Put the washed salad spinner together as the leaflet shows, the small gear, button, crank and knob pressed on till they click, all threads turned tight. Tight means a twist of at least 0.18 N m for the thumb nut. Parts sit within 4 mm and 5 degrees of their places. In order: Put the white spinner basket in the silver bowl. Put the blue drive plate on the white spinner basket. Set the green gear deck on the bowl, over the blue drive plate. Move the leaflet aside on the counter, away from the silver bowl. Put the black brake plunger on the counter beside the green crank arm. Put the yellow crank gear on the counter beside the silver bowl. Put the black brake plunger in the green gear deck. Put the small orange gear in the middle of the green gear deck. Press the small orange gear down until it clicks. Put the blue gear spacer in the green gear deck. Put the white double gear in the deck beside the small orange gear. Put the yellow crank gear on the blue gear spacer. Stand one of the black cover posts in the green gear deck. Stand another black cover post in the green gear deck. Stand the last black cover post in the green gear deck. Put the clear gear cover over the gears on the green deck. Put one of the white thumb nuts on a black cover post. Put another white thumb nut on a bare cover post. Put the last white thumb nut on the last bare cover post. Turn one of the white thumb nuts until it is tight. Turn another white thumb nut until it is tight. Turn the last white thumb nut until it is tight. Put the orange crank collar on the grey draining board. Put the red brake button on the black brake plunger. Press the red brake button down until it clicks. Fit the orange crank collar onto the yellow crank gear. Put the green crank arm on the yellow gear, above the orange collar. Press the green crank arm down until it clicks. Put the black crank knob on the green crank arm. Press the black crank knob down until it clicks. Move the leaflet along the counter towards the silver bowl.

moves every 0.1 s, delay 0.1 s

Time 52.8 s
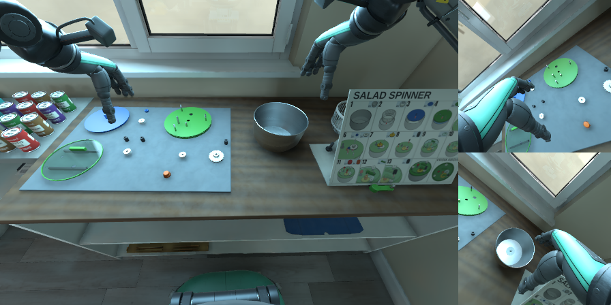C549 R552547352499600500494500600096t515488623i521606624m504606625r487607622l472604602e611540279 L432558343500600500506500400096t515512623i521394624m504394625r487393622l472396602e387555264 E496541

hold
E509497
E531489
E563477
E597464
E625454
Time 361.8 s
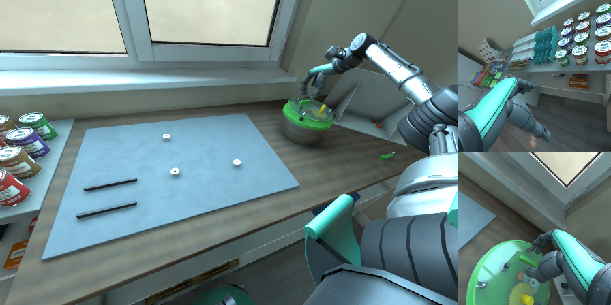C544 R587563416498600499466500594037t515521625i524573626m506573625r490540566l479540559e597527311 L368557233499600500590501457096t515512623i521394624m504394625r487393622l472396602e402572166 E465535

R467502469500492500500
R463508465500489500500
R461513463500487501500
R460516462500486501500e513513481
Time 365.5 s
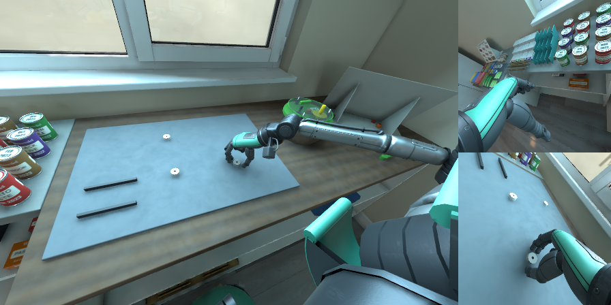C544 R519604351496600502410496543035t515522625i524572626m506572625r490540566l479540559e611538295 L368557233499600500590501457096t515512623i521394624m504394625r487393622l472396602e402572166 E465535

R500500500500500500500t500507500i500493500m500495500
Rt500506500i500493500m500495500
Rt500506500i500493500m500495500
Rt500506499i500493499m500495500
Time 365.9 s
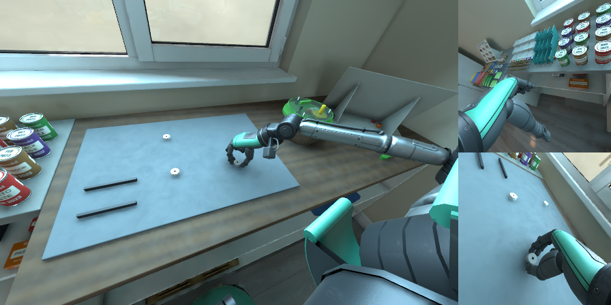C544 R519604351496600502410496543023t515527625i524563626m506566625r490540566l479540559e611538295 L368557233499600500590501457096t515512623i521394624m504394625r487393622l472396602e402572166 E465535

Rt500502499i499498499m500495500
Ri499499499m500495500
Rt500504499i499497499m500499499
Rt501511498i499493499m500498499r500500499
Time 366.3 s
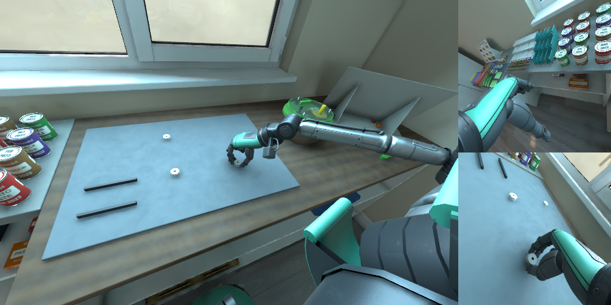C544 R519604351496600502410496543020t515527625i524562626m506561626r490540566l479540559e611538295 L368557233499600500590501457096t515512623i521394624m504394625r487393622l472396602e402572166 E465535

Rt501516496i499491498m500496498r500500497l500500497
Rt501516496m500495498l501500497
R500497500i499491497r500500497
R500493500r500500497l501501498
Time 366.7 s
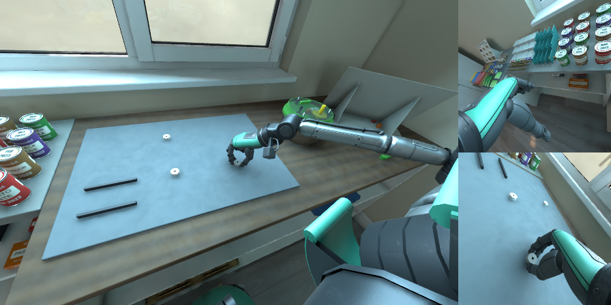C544 R519604351496600502410496543018t514529625i524562626m506561625r490540563l479540557e611538295 L368557233499600500590501457096t515512623i521394624m504394625r487393622l472396602e402572166 E465535

R500488500i498491497l500500498
R500485500r500500497l500500498
R500483500r500500497l500500498
R500484500
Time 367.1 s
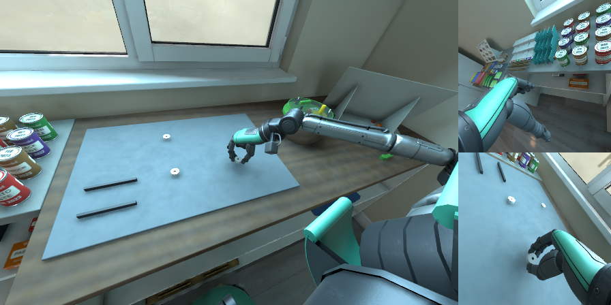C544 R519600351496600502410496543018t514529625i524561626m506561625r491540560l479540554e611538294 L368557233499600500590501457096t515512623i521394624m504394625r487393622l472396602e402572166 E465535

R500490500t503514496m500495498r500501498l500501498
R500496500
hold
Rr499501499l500501499
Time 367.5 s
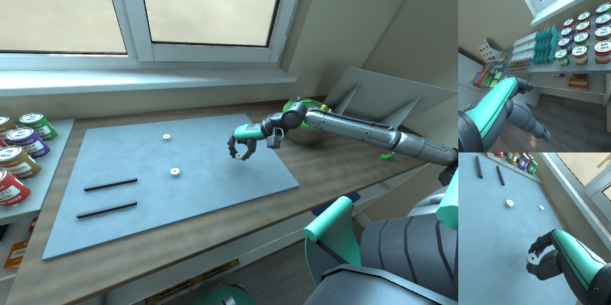C544 R519596351496600502410496543018t515529625i524562626m506561625r491541558l479541552e612538293 L368557233499600500590501457096t515512623i521394624m504394625r487393622l472396602e402572166 E465535

R500499500
R503494503500501500500
R507488508500502500500r500501499
R514484516500505500500
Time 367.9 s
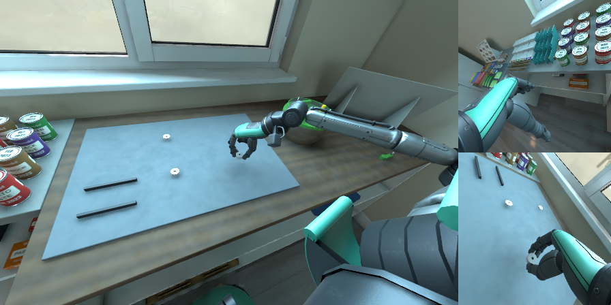C544 R519594352496600502410496544018t515529625i524562626m506561625r490541557l478542551e612538293 L368557233499600500590501457096t515512623i521394624m504394625r487393622l472396602e402572166 E465535

R519482522500509500500
R525482527500513500500e502504495
R528482531500516500500e501503497
R528483532500517500500e500502499
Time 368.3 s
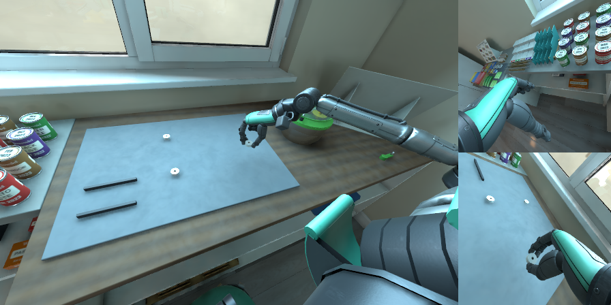C544 R528587362496600502418495557018t515529625i524562626m506561625r490542556l478542551e613538291 L368557233499600500590501457096t515512623i521394624m504394625r487393622l472396602e402572166 E465535

R527484531500518500500t502515496i498490497r500501499e500500500
R526487528500518499500
R524487527500518499500
R522487526500518499500t502517495m499494497
